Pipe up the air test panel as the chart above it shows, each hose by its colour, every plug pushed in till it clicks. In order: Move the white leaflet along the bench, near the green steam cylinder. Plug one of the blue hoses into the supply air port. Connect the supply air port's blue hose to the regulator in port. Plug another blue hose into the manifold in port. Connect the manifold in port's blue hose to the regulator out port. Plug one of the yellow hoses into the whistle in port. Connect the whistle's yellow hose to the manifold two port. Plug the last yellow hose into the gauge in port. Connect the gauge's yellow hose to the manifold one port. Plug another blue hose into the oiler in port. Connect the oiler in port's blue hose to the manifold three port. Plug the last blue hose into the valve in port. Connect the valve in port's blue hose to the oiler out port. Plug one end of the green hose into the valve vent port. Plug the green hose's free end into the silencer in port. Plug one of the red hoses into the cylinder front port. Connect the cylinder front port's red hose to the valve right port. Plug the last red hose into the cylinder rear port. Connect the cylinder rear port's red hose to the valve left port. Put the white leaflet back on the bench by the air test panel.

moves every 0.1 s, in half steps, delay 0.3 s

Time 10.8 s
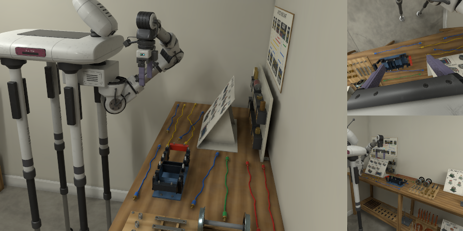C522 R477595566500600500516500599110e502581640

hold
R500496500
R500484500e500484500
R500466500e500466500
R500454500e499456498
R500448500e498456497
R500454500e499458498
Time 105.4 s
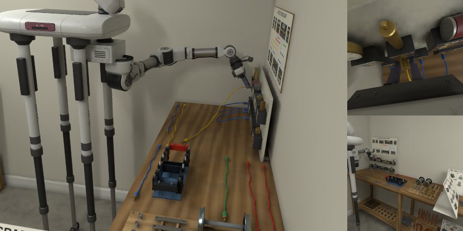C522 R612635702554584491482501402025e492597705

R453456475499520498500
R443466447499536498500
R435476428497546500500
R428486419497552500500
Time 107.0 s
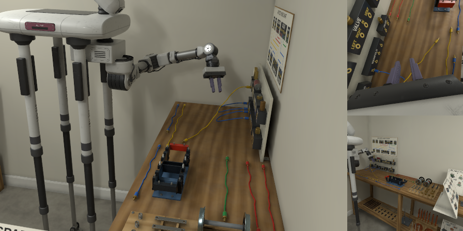C522 R555634648506580440400501490025e473612717

R433562437497554502500
R435564438497554502500
R435566443497554502500e532534480
R439568448498554501500
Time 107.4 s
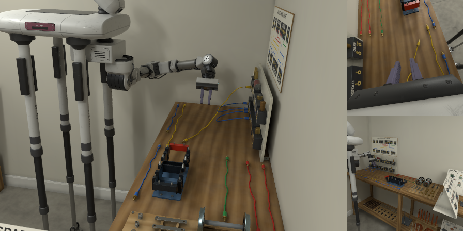C522 R542645635485578440403500525025e477622715

R451568459498542501500
R466566473500528503500
R484552487498514501500
R495534496500506500500
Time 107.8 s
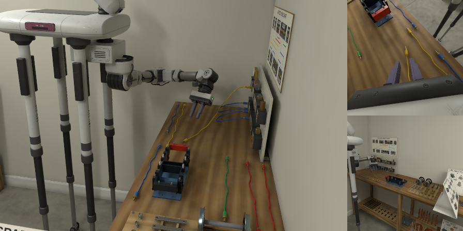C522 R529660624463577448419500559025e483630710

R500520500
R500510500
hold
hold
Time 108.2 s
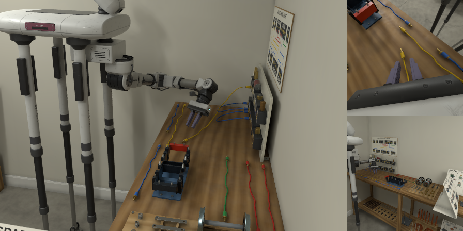C522 R527668622459577451423500564025e484635709

hold
R493514483500496500500
R484530467500492500500
R477542457498492501500
R477546457498492501500
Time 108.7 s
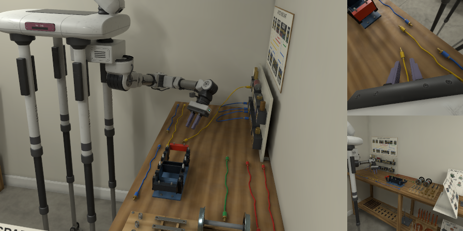C522 R527669622459577451423500564025e484635709

R484542467499494498500
R491534484
R497524495500498500500
R499516498
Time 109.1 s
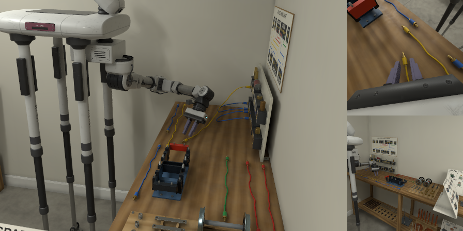C522 R523678613462576448419500559025e483641707

hold
R500508500500500500475
hold
hold
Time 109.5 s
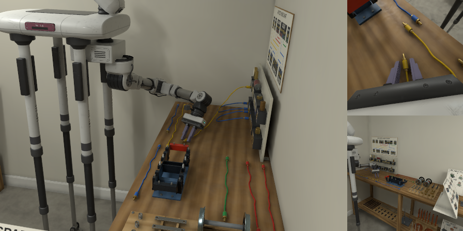C522 R522682612462576447419500558025e482643707

hold
hold
hold
hold
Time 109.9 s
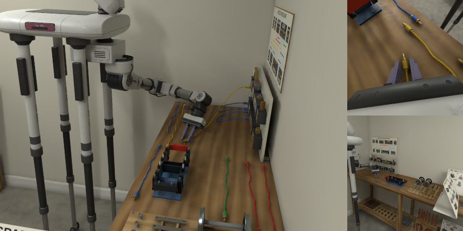C522 R522682612462576447419500558013e482643707

hold
R502494499
R502476499
R506458501502494499500
R513448505500486500500
R531458510500470500500
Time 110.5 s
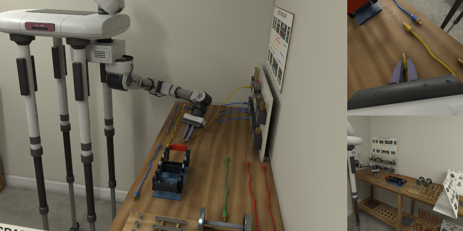C522 R522681612462576447419500558012e483642707

R548472515500456500500
R555480520498450501500
R558482520500448500500
R558484520499448498500
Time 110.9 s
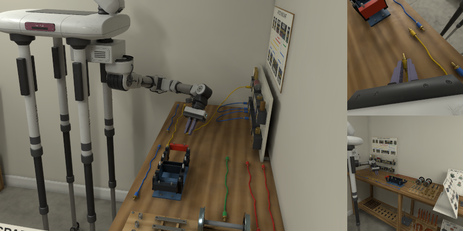C522 R527672613472577443410500544012e480638710

R559484522499448498500
R559486525500448500500
R559488525500448500500
R559490525499448498500
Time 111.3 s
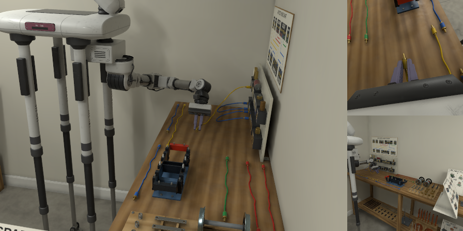C522 R539668617495576436400500507012e475636713

R560492526499446498500
R558494527502448499500
R558496527502448499500
R558498527500448500500
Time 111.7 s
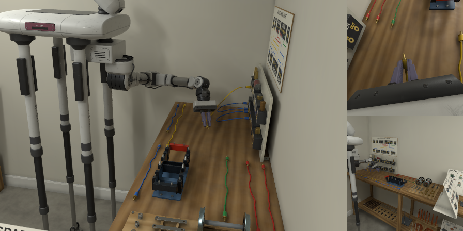C522 R552665623520576439405500469012e472632716

R558498527500448500500e514492495
R558500530500448500500e519496492
R556504531499446498500e520492493
R555506530500446497500e528498488
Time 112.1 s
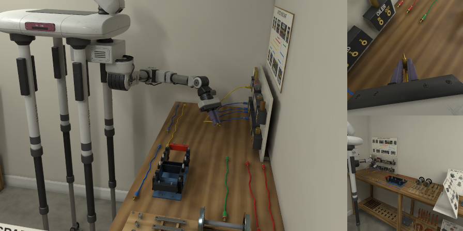C522 R565665629542577451424500435012e474628716

R555506530502448499500e536504482
R555506530500450500500e539504480
R554510528500454500500
R552510518500468500500
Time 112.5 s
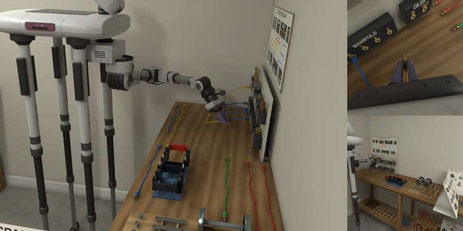C522 R577665636558576471455500411012e479628713

R545512505500482500500
R535510497
R525506497
R513502498
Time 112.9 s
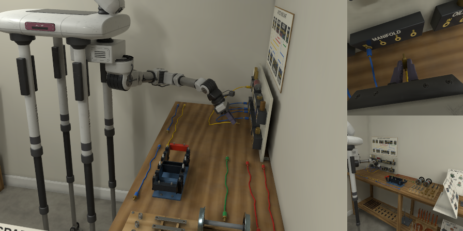C522 R590668640563577489483499401012e488629708

R506502498
hold
hold
hold
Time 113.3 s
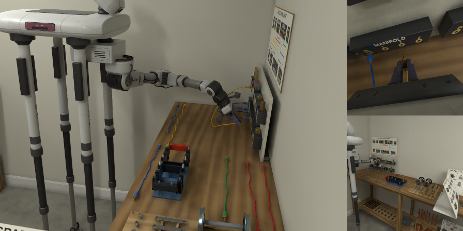C522 R593669640563577489484499401012e490630706

R509500499
R519500496502498499500
R525500497
R527500496
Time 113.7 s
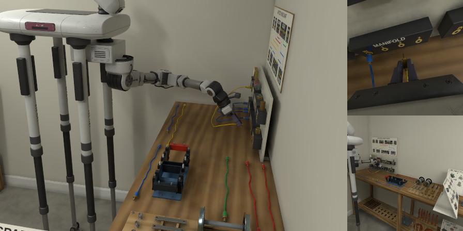C522 R594669640563576489484499401012e491630706

R523500498
R520500498
R522500497
R524500495
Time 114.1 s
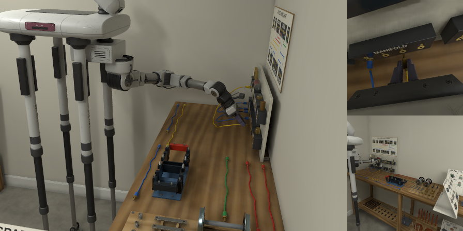C522 R600669639564576490485500401012e495629703

R525502494
R525502494
R524502495
hold
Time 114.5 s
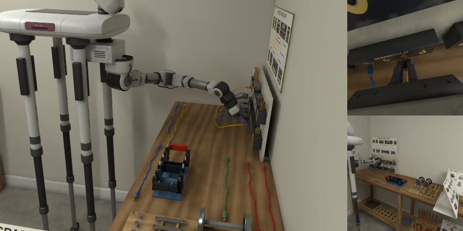C522 R603669638563577491485500401012e497629701

R513502498
R509502499
R504502499
R500502500
R499502498
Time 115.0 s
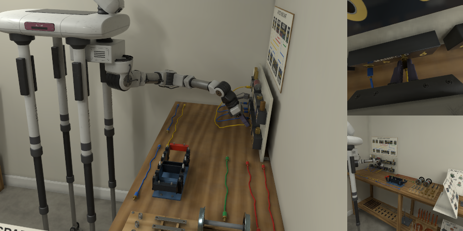C522 R603669638563577491485500401012e498628701

hold
hold
R500502500500500500513
hold
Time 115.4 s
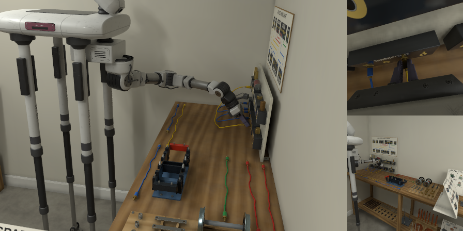C522 R603669638564576490485500401012e497629701

hold
hold
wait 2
R496492501
R487480502
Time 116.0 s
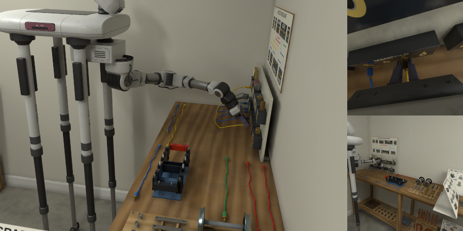C522 R603669638564576491485500401025e497629701

R476466505
R465456510500498500500
R456456528501488502500
R445468554500476503500
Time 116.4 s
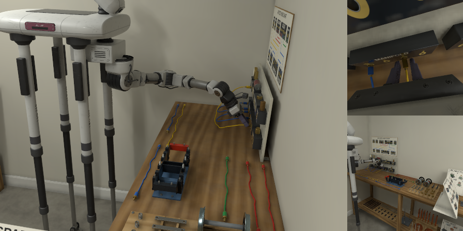C522 R601665639564576491485500401025e496627703

R437478574500466503500
R435484585500458503500
R433488589500456503500e444486532
R431492590500456503500
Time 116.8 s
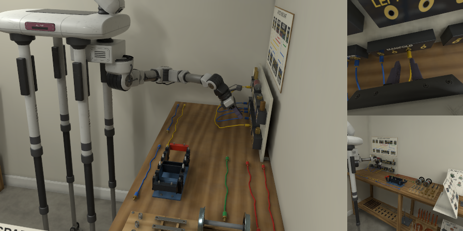C522 R591658647564577498497500400025e487624710

R430494591500456503500
R430496591500456503500
R429498590500454503500
R427500591500454503500
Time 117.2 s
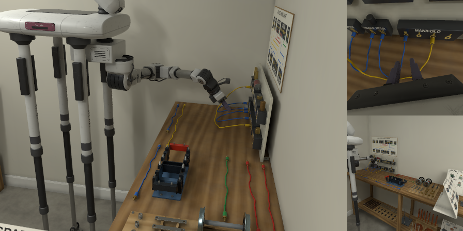C522 R576656666560578518529500404025e474622716

R427502591498456504500
R427502591498456504500
R429504590500456503500
R427508588500456503500
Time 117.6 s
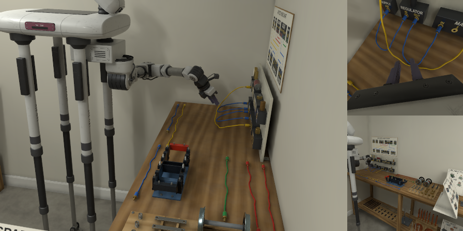C522 R560655685550579536558500419025e461623721

R425512587498454504500e440496508
R425512587497454502500e437470508
R426512586498456501500e437472505
R427516583498456501500e441468503
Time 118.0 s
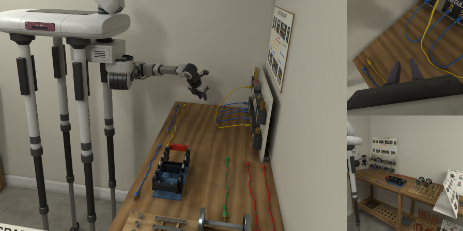C522 R544656704535580548581500441025e447623723

R436524572498462501500e451470500
R452532556498472501500e464490498
R470536534498482501500
R488536514
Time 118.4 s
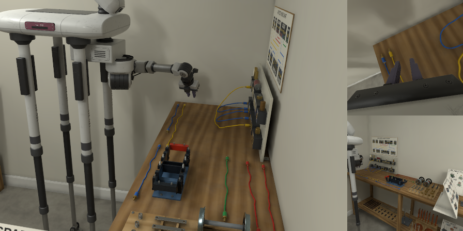C522 R529660722517581556596500471025e435616723

R498526501
R502514499
hold
hold
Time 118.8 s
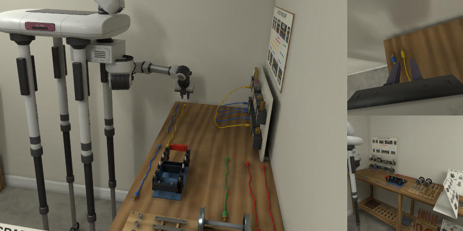C522 R523667728511582556598500482025e432619723

R500500500
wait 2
R499516516500498500500
R497532534
R497542548500496500500
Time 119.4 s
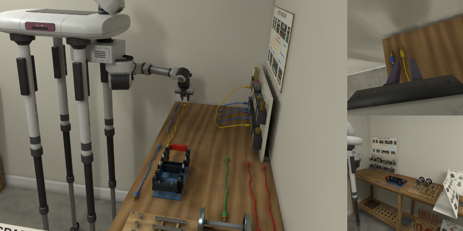C522 R523668728511582556598500481025e432619723

R497546548500496500500
R500542534
R500536517502498499500
R500524507
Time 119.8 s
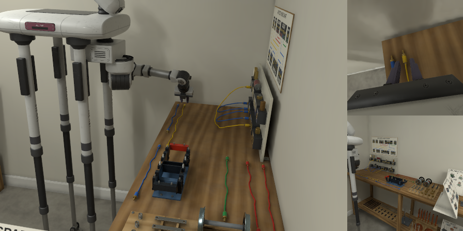C522 R523677737509582557599500484025e430622723

R501516502500500500500
hold
hold
R500504500500500500475
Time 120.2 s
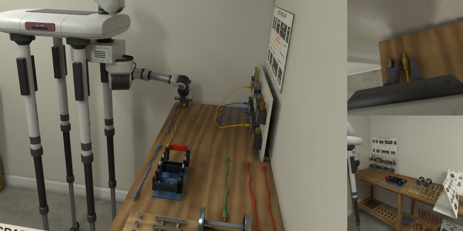C522 R523682739509582557599500485025e430625722

hold
hold
hold
hold
hold
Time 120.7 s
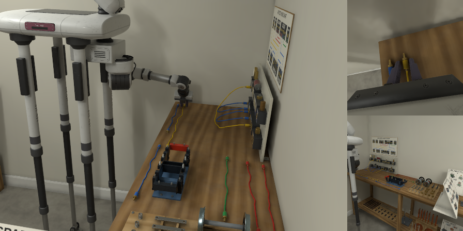C522 R523682739509581557599500485013e430625722

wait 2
R500490500
R503472500
R511452502500504500500
R524442503500508500500
R548442505500516500500
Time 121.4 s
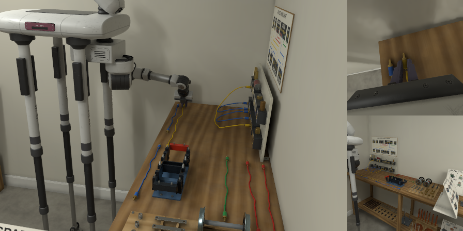C522 R523681739509582557599500485012e430624723

R571444506500526500500
R582442508500530500500
R582438508500530500500
R576434507500532500500
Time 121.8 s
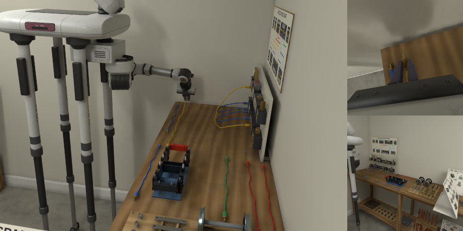C522 R530669740514582556597500476012e436618723

R572430505502532499500
R569426505502532499500
R569424505500532500500
R566422503500530500500
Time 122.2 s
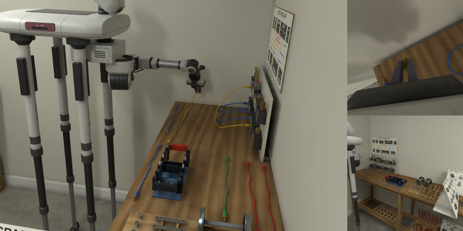C522 R548655742526582551589501454012e445611723

R563422502500530500500
R560420502500532500500
R560420502500532500500
R559418500502530499500
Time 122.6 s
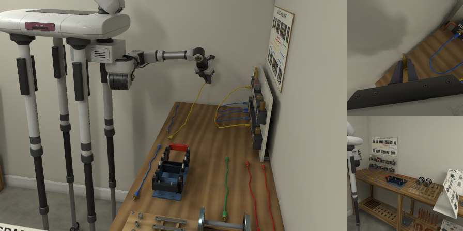C522 R562639742537582544576501435012e453603722

R558418498502530499500
R557418497502530499500
R557420494500530500500
R562424491500532500500
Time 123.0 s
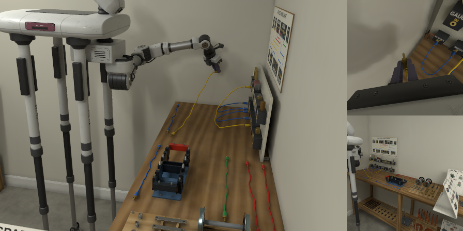C522 R575621743546582534558501419012e463596719

R566438483500534500500
R569470473502534499500
R565506467502534499500
R547548467500534500500
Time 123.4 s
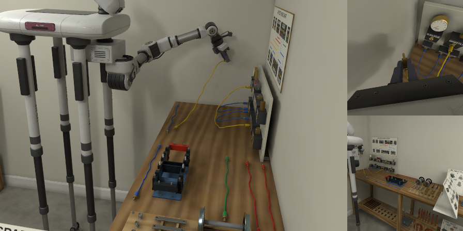C522 R588604741553582521537500407012e478590712

R527578469500532500500
R512594472500532500500
R506596474500532500500
R505594477500530500500
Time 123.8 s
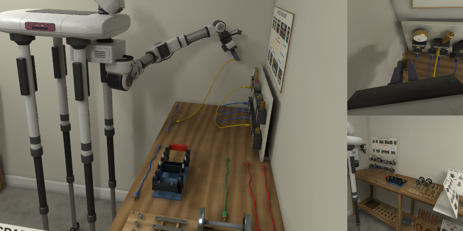C522 R600609734557582508513501401012e486596709

R508586477500526500500
R519562482498518501500
R532536487498510501500
R531516493
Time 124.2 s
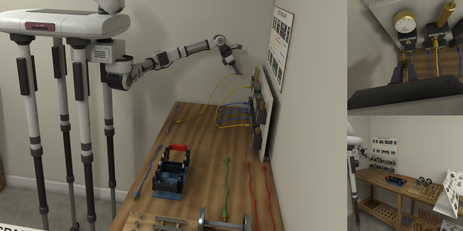C522 R602629729557582495490501401012e485608711

R524508495
R513502498
hold
R503500500
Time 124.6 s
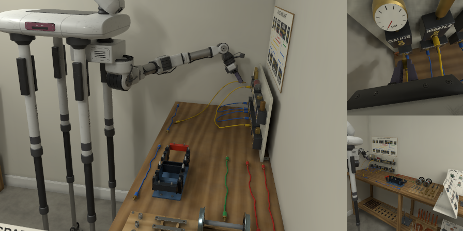C522 R608636726556582490483500401012e491610707

hold
R500500500
hold
R500500500
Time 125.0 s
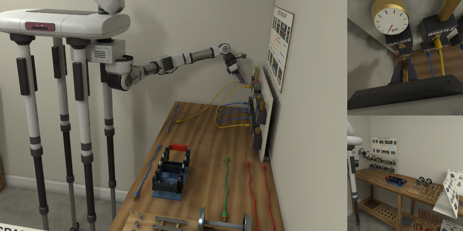C522 R609637726556582491483500401012e492610707

R510498498500500497500
R518498495499500496500
R523498494
R522498497
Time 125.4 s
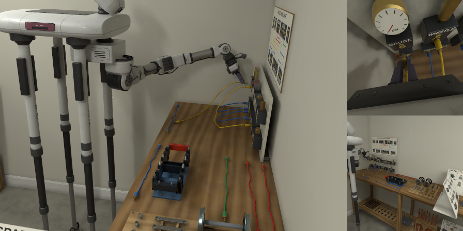C522 R609637726556582491483500401012e493610706

R524498495
R524500495
R527500496
R525500497
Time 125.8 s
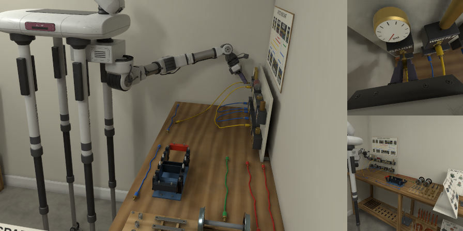C522 R614636725558581490483500401012e497609703

R522500497501498494500
hold
R509500499
R507500500
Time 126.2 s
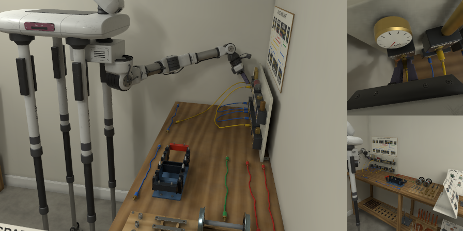C522 R617636724556582490483500401012e501607699

R503500500
R498500501
hold
hold
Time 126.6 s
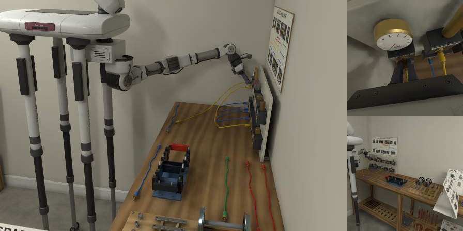C522 R617636724557581490483500401012e500608700

R497498500
hold
hold
R498498501500500500513
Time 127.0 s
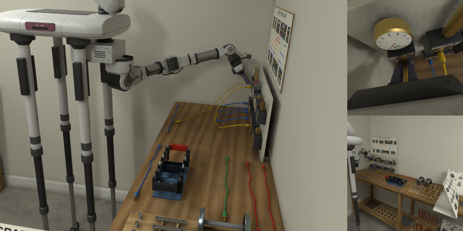C522 R617636724558581491484500401012e499608701

hold
hold
hold
R497500500
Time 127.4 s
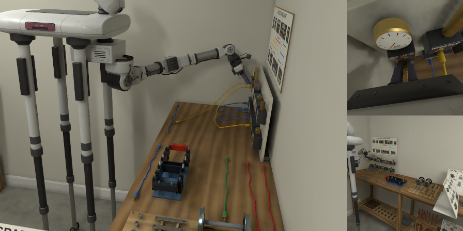C522 R617637724559580491484500401012e499608701

hold
R496494501
R490480502
R478466503500502500500
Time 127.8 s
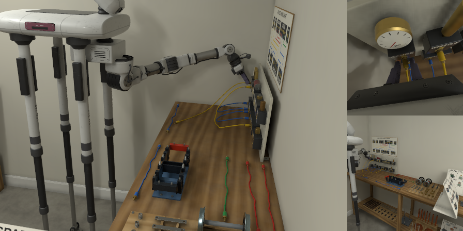C522 R616636724559580491484500401025e498609702

R467454501498504501500
R455454492498514501500
R441462475500530500500
R432474462500542500500
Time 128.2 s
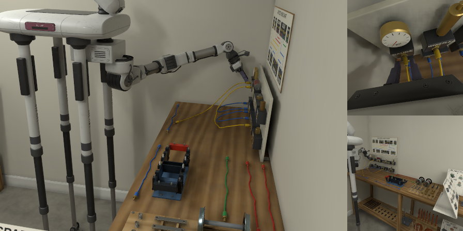C522 R612630725558581490483500402025e495606704

R424482455499550498500
R422490452497554500500
R419496452498554501500
R419502452498554501500
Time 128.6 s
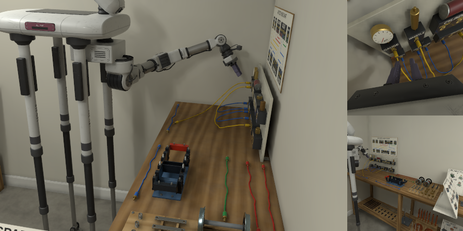C522 R598623718554580475456501410025e484607712

R417508451498554501500
R418514453496554501500e474534511
R419520454496554501500e481538508
R420526456498554501500
